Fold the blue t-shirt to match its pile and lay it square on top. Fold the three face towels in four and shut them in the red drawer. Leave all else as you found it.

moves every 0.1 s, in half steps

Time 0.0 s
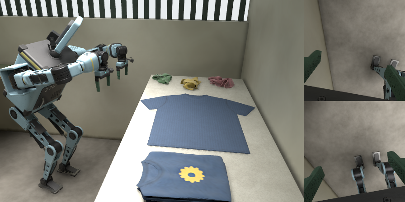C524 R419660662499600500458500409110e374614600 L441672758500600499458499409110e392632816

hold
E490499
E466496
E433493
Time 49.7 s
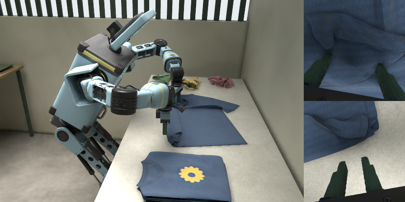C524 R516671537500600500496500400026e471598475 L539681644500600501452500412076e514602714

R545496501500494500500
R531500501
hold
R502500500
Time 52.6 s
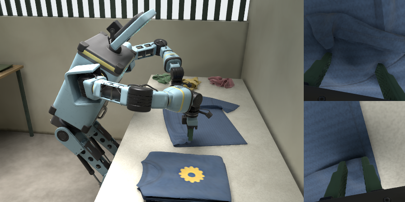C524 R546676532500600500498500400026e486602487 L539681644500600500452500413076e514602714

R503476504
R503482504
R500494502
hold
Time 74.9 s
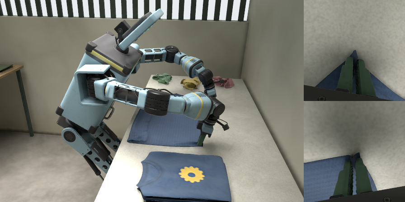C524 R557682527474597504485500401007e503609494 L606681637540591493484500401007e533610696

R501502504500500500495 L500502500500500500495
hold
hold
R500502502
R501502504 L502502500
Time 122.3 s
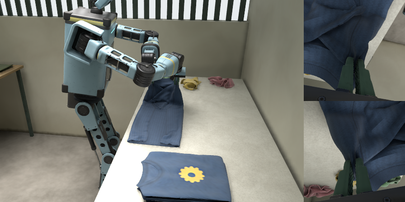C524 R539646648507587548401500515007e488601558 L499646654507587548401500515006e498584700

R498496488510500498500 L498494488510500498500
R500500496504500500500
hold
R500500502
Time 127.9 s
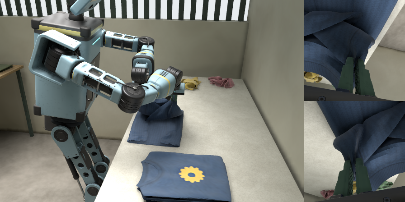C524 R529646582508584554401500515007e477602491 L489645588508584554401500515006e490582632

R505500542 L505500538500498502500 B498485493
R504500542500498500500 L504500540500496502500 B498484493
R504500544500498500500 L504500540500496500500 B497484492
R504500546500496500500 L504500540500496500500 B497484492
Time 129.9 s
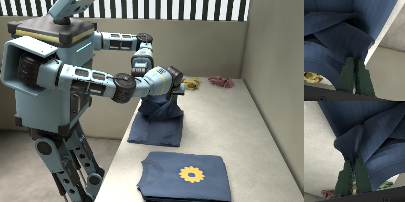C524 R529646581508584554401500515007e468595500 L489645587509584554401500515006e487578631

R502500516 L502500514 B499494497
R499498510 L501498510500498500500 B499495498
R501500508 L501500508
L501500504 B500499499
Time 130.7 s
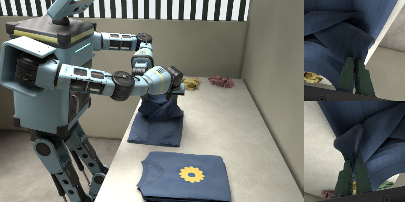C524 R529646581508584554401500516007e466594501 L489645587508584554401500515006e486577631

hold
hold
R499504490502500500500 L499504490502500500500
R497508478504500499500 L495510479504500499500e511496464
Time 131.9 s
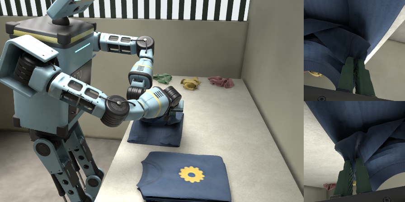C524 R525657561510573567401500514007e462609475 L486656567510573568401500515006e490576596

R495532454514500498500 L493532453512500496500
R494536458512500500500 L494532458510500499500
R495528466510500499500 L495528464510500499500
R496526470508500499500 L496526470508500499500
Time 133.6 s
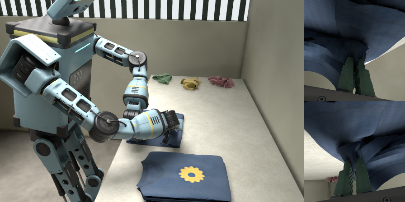C524 R524669546511562577401500514007e452621464 L483669552511562577401500514006e480591571

R499518478506500499500 L495518479506500499500
R499516482506500499500 L497514482
R500512486 L496510486502502500500
L499506492
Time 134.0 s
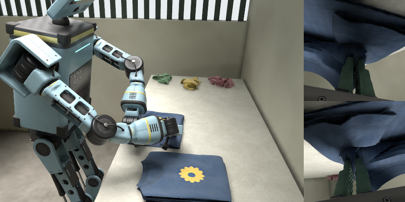C524 R523673542512559580401500514007e450623463 L482672548511559580401500514006e476595566

R500502498
hold
hold
R500500500500500500540 L500500500500500500540
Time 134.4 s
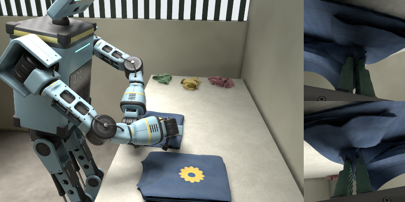C524 R523673541512559580401500514010e450623463 L482673547512559580401500515006e476595565

R500500500500500500540 L500500500500500500540
R500500500500500500533 L500500500500500500540
L500500500500500500528
hold
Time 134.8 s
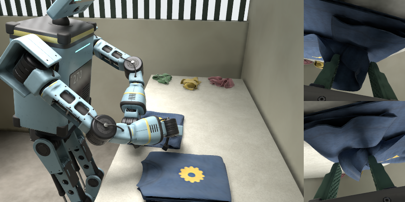C524 R523673541512559580401500514047e450623463 L482673547512559580401500515050e476595565

hold
hold
hold
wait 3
R500494488496500501500 L494492489496500501500
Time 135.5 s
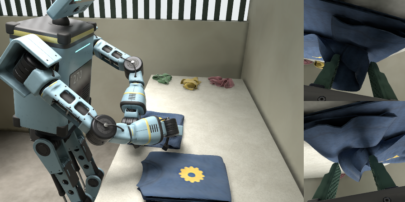C524 R523673541512559580401500514050e450623463 L482673547512559580401500515050e476595565

R502486473490500501500 L491484477490500501500
R503478467486500502500 L489480469486500502500
R503478467482500503500 L490480471484498502500e508474503
R504476475478500503500 L493476479478500503500e519466517
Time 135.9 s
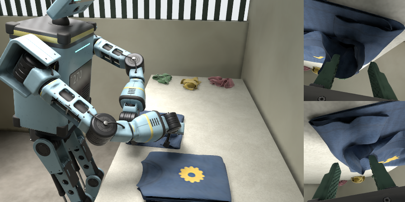C524 R524669534511568572401500515050e452619457 L480668541511568573401500515050e477591565

R506470485474500504500 L494472489472500504500e530462536
R505468493468500505500 L495470495469500507500
R505468493464500505500 L495468495465500507500
R505466495463500508500 L497468496463500508500
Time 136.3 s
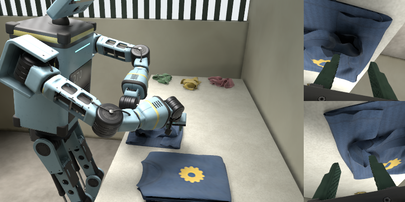C524 R525662532508584554401500514050e458609456 L479661539508584553401500515050e484583576

R504466497463500508500 L498470498465500507500
R504468499464500505500 L498472500467500507500
R504472501468500505500 L498472502468500505500
R502476502472500504500 L499476504472500504500
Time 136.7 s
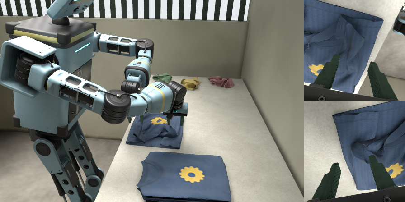C524 R526655532505595531401500515050e465599463 L479655539505595531401501515050e489578591

R503480504476500504500 L499480504477500505500
R503484506480500503500 L501486504481500505500
R501488506484500502500 L501488506484500502500
R501492504490500501500
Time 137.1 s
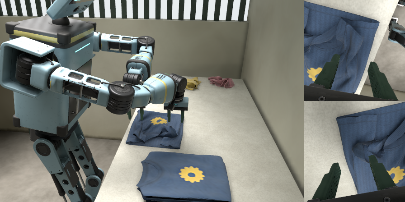C524 R527652533503598518401500514050e468593470 L479651540503598517401500515050e490576602

hold
hold
hold
R500500500
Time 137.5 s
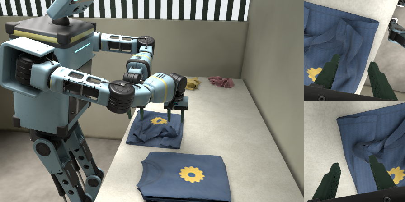C524 R527652533503598517401500515050e468593471 L479652540503598518401500515050e490576603

R499500496 L501498510498498500500e502492512
R500500488498498500500 L506496527498494500500e500488530
R501498482496496501500 L510494543498492500500
R501496478 L514492551496490501500
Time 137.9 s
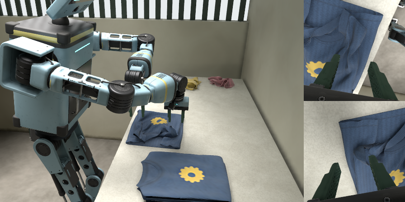C524 R527652531502599516401500513050e468592470 L480651545502599516401501511050e490574609

R498498474496496501500 L515492558496490501500
R500496470496496501500 L516490566496488499500
R501494467496496501500 L517490576496486499500
R500496462494494501500 L519490588496484501500
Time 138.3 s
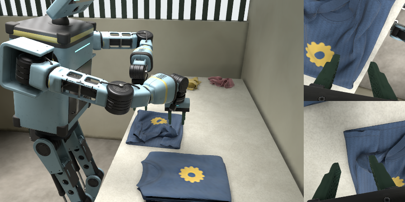C524 R527651523502599513400500510050e468591466 L484648562501599513400501501050e488573626

R500496460494494501500 L522488596494482501500e465482606
R502494457494494501500 L523486602494482499500
R501494453492494501500 L523484604494480499500
R501492453492494499500 L526484605494480501500
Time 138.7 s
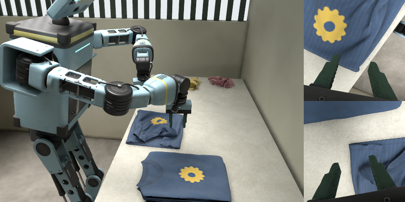C524 R527650515501600509400500505050e467590461 L488646581501600508401502488050e478570650

R501494455494494501500 L525486603494482501500
R502496457494494501500 L522488598496482501500
R500496460494494501500 L521488588496482499500
R501496464494494501500 L520488580496484499500
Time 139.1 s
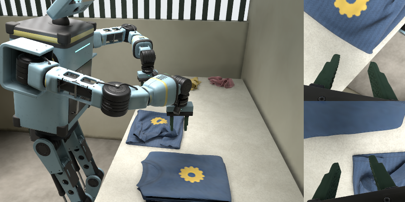C524 R527649505500600503400500500050e466588456 L494642605500600503404501473050e463569668

R501496467496496501500 L517490572498488500500e448492542
R500496474496496501500 L515492562498488500500
R500496476 L514492553498490500500
R501498480496498501500 L511494547498492500500
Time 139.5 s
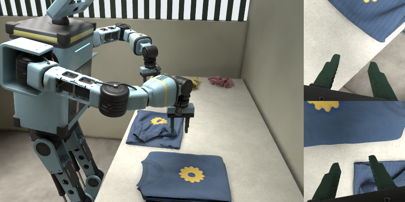C524 R527648499500600501400500498050e465587453 L497641618500600501406500465050e452568676

R502498486 L509496533498494498500
L504498516
R500500498
L500500500
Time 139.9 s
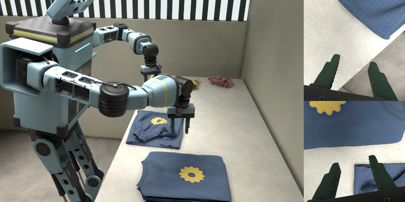C524 R528648498500600500400500497050e465587452 L498640621501600500407500463050e449569678

hold
R500498500 L500498500
R500496500e503506493 Le502502502
Re508512487 L500498500e503508504
R500500500e512516482 L500498500e503518506
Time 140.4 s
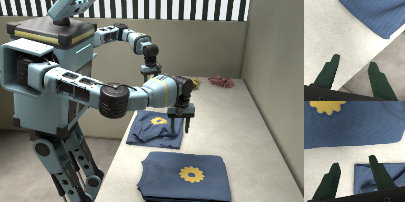C524 R527648498500600500400500497050e466588451 L497640621500600500407500464050e449569678

R502494500500500498500e513516480 Le501524506
Re515520480 Le501528508
R500496500e517526479 Le501532508
Re519530481 L500498500500498500500e501538508
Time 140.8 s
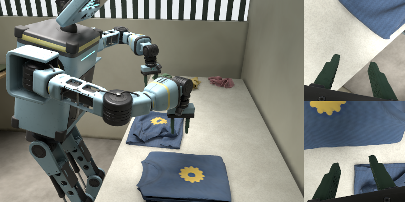C524 R528648498500600500400500497050e469593447 L498640621500600500407500464050e449575680

Re518530483 L502496500e503542506
Re518530485 Le503540504
Re516530487 Le505540503
R498500500e517532489 L500500500e505542503
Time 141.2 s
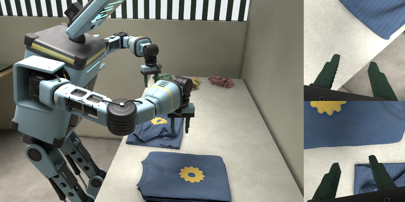C524 R528647498501600500400501497050e473600443 L498640621500600500407500463050e450584681

Re515532492 Le504542501
R500500500e513530494 Le506542501
R500500500e514526496 L502500500e508538499
R500502500e512526498 Le508534499
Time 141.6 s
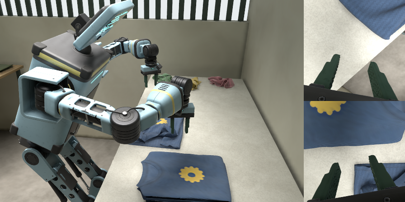C524 R528647498501600500400501497050e476606442 L498640621501600500407500463050e451593681

Re510522501 L500502500e506530499
Re508516501 Le506524499
Re506514501 Le506518499
R500504500e504512501 L500502500e506514499
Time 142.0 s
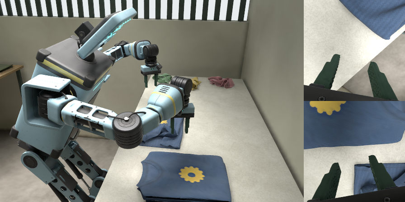C524 R528647498501600500400501497050e478611441 L497640621500600500407500463050e452599681

R500504500e502508500 Le504508499
hold
hold
hold
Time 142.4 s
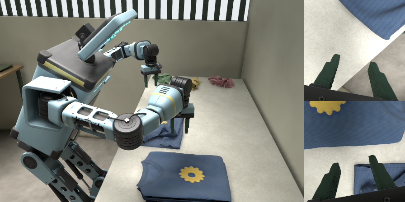C524 R528647498501600500400501497050e478611441 L498640621500600500407500463050e452600681

R500502500
hold
R500502502500500502482
R500504516e505492509
R501504532500502500500e508480515
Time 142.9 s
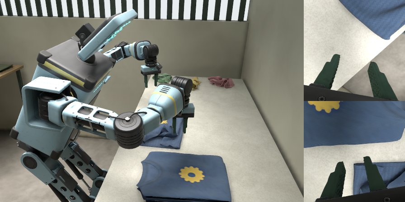C524 R528648500500600500400500497032e478611442 L497640621500600500407500463050e452600681

R500506544e511476523
R499508551500504500500e515476530
R499510559e516486538
R500512567500504500500
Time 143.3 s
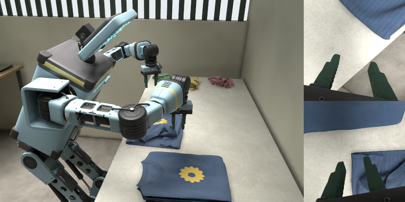C524 R528650512500600500400500500032e481606449 L497640621500600500407500463050e452600681

R499514577500506500500
R496518583500506500500
R495520590502506500500
R493520592
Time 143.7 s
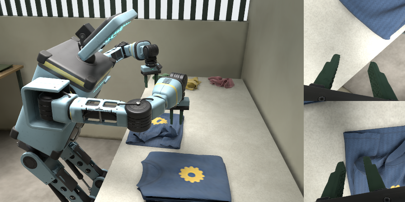C524 R527653528500600500400500504032e485607463 L498640621500600500407500463050e452600681

R491522590500500500500
R490524586500498500500
R491524578500496500500
R490522570
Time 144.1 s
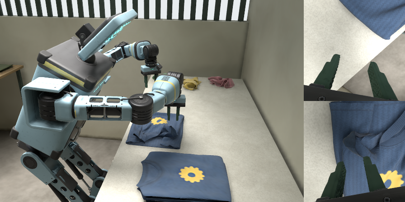C524 R525658548499600500400499503032e487609480 L498640621500600500407500463050e452600681

R491520562500496500500
R489518552
R490516544502498498500
R493514537502498498500
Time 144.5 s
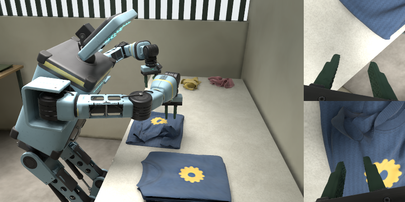C524 R522662559500600500400500501032e486611490 L498640621500600500407500463050e452600681

R497508523
R499504508
hold
hold
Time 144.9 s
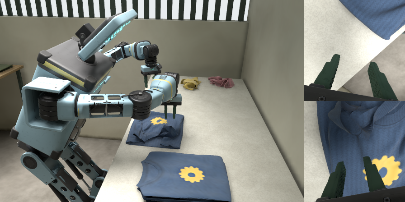C524 R522663561500600500400500501032e485611493 L498640621500600500407500464050e452600681

R498510498
R496520501
R496526501
R498526500
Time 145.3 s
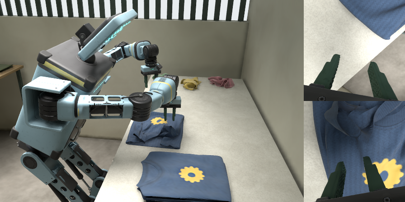C524 R522666561500600500400500500032e485613493 L498640621500600500407500463050e452600681

R498526498
R496526499
R496524499
R498520498
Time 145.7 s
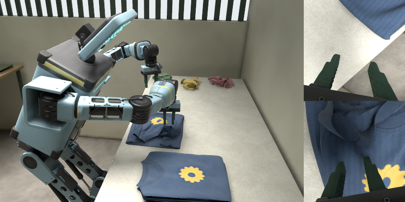C524 R521672561500600500400500501032e485616492 L498640621500600500407500463050e452600681

R498516498
R497512496
R498506488
R499502480
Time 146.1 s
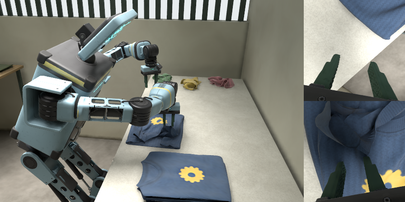C524 R520674560500600500400500500032e485617491 L498640621500600500407500463050e452600681

R498500470
R496500460
R497502452
R497502450
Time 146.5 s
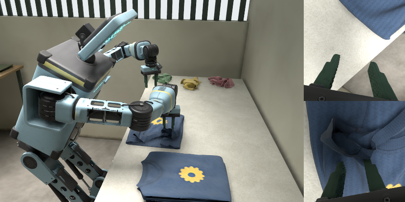C524 R520675550500600500400500501032e486618482 L498640621500600500407500463050e452600681

R497502452
R500502456
R502502457
R503502455
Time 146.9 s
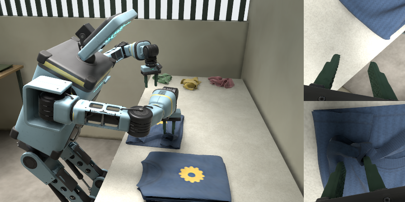C524 R520675540500600500400500501032e485618472 L498640621500600500407500463050e452600681

R505504455
R505504455
R505504455
R503502453
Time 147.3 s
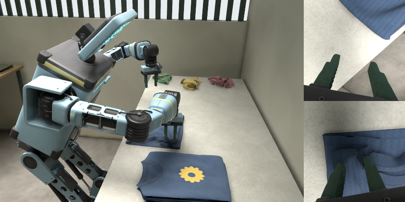C524 R521676530500600500400500501032e484619463 L498640621500600500407500463050e452600681

R503504451
R503504451
R503504455
R504504461
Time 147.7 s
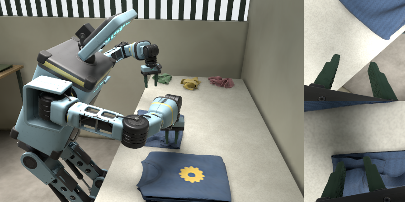C524 R522677520500600500400500501032e482619455 L498640621500600500407500463050e452600681

R504504469
R503502477
R502496484
R502492490
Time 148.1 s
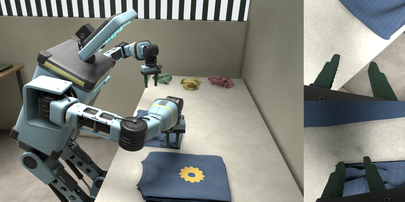C524 R522677516500600500400500500032e481619450 L498640621500600500407500463050e452600681

R503486493
R501480494
R501476494
R501474496
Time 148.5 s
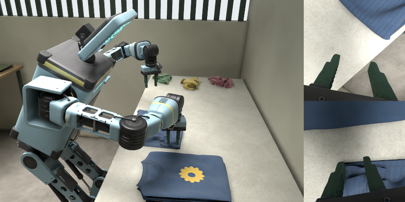C524 R523673514500600500400500501032e480617449 L498640621500600500407500463050e452600681

R502474498
R500474500
R500474500
R500476500
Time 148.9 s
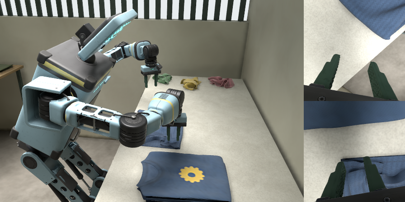C524 R523666514500600500400500501032e481614449 L498640621500600500407500463050e452600681

R500486500
hold
hold
R502500500500500500480 L498504486500500500460
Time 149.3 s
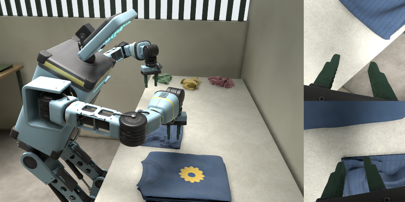C524 R523665514500600500400500501031e481613449 L497640621500600500407500463050e452600681

L496506472500502500460
L493508465500504500460
R500500502 L492510463
L492510461500502500500
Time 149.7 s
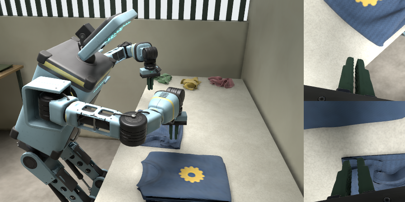C524 R523665514500600500400500500012e481613449 L496642613500600500406500465006e457599679

R503502504 L492510457500504500500
R503502504 L489512451500504500500
R503502504 L488516447500504500500
R503502506 L487518441498506500500
